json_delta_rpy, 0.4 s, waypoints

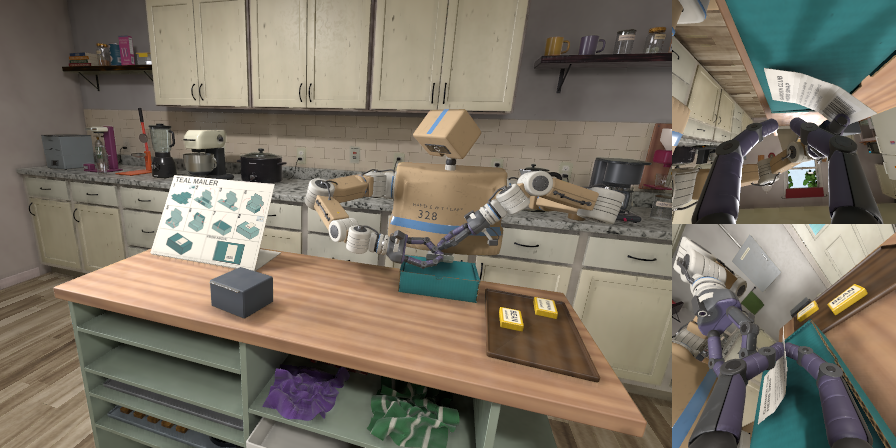R 441 -17 113, -10 99 -12, 70 -2 -71, 0, tips 0 -6 145, 0 5 146. L 368 -8 124, 1 -74 -67, 100 2 0, 13, tips 0 15 146, 0 -14 146. Base. Camera 1452 -41 468, -93 -26 -27, -28 96 3

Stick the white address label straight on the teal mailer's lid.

{"right": {"position": {"x": -1.9, "y": -0.6, "z": -2.0}, "rotation": {"roll": -0.3, "pitch": -3.2, "yaw": 0.0}, "thumb": {"thumb_x": 0.0, "thumb_y": 22.8, "thumb_z": -14.1}, "index": {"index_x": 0.0, "index_y": -34.2, "index_z": -24.3}}, "left": {"position": {"x": 0.0, "y": 0.0, "z": -0.2}, "rotation": {"roll": 0.0, "pitch": 0.0, "yaw": -0.4}, "grip": 0.11, "thumb": {"thumb_x": 0.0, "thumb_y": 0.3, "thumb_z": 0.0}, "index": {"index_x": 0.0, "index_y": -0.3, "index_z": 0.1}}, "base": {"forward": 0.0, "left": 0.3, "turn_left": 0.0}}
